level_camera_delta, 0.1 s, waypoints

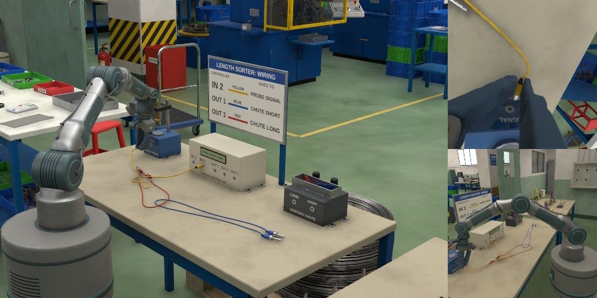R -356 863 2597, -17 97 20, -64 -26 72, 11. Base. Camera 1735, 0 32 95, 100 -1 0

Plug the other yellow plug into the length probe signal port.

R510500505500500500489 B500500500
